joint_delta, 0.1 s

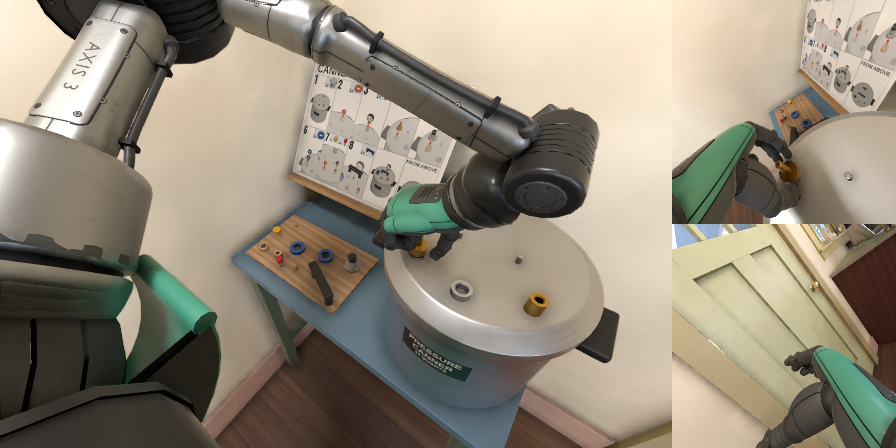R joints -35 0 41 141 31 -20 78, 365 -452 282, 96 22 -17, 23 -97 6, 96, tips 15 -12 123, 21 106 124, 4 106 125, -13 107 122, -28 104 102. L joints 130 30 -120 120 95 -102 171, 408 155 284, 14 0 -99, -4 -100 0, 35, tips 15 -21 124, 24 -72 125, 6 -72 125, -10 -40 66, -22 -39 59. Torso joints 248. Base. Head 38 38. Camera 121 53 605, 55 48 -68, 61 -79 -7

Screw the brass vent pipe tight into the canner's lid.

R500499498499498501499500 L531477466485540527515501t500500500m500500500r500500500l500500500 T501 B500500500
